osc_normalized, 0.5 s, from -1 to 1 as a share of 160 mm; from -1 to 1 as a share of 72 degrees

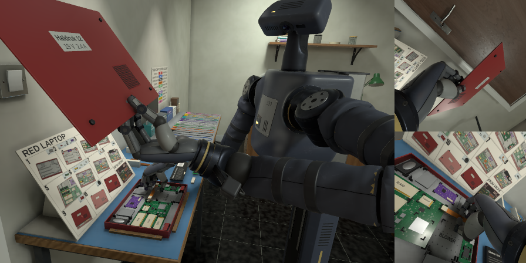R 479 -113 24, 0 0 -100, 97 -26 0, 1, tips 17 34 106, 19 56 108, 6 44 65, -10 42 58, -22 41 52. L 482 321 443, 49 -14 86, -86 3 50, 0, tips 16 -41 124, 22 -53 125, 3 -51 125, -11 -48 117, -28 -53 108. Base. Camera 416 723 522, -11 -95 -29, -99 10 4

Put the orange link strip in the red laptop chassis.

[0.015, 0.001, -0.039, 0.009, -0.002, -0.022, 1.00, 0.000, 0.000, 0.000, 0.000, 0.000, 0.000, 0.000, 0.000, 0.000, 0.000, 0.000, 0.000, 0.000, 0.000, 0.000, 0.000, 0.000, 0.000, 0.000, 0.000, 0.000, 1.00, 0.000, 0.000, 0.000, -0.001, 0.006, -0.006, 0.000, 0.000, 0.000, 0.000, 0.000, 0.000, 0.000, 0.000, 0.000, 0.000, 0.000, 0.000]
